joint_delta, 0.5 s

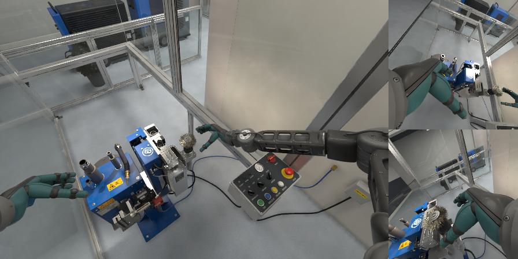R joints 51 74 -84 97 -24 -7 170, 592 -353 182, 40 71 -58, 87 -50 -1, 96, tips 15 -12 123, 21 106 124, 4 103 126, -12 102 122. L joints 42 33 -28 113 58 -88 87, 544 91 390, -9 -76 -64, -88 -25 42, 96, tips 15 12 123, 21 -106 124, 4 -106 125, -13 -107 122. Torso joints 560. Base. Head -36 50. Camera 222 -46 820, 52 -38 -76, -59 -81 0

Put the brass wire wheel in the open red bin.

R639487350527639427400500t500503501i500497501m500500500r500502499
